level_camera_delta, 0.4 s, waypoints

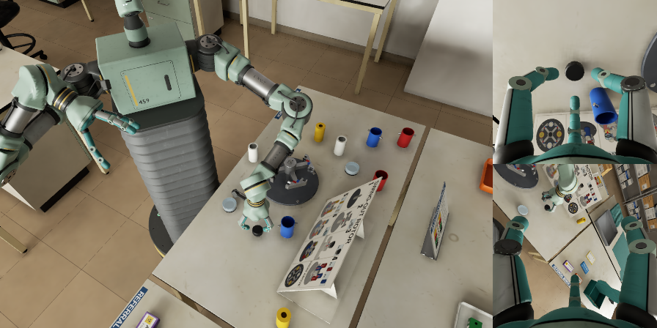R -351 636 611, 73 63 -26, -9 -29 -95, 142, tips 0 -82 147, 71 41 147, -71 41 147. L -10 1079 601, 0 100 0, 12 0 99, 57, tips 0 37 147, 32 -18 147, -31 -18 147. Base. Camera 1159, -3 78 63, 100 4 0

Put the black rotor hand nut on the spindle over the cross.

R500500500 L502550499500500500501t500500500i500500500m500500500
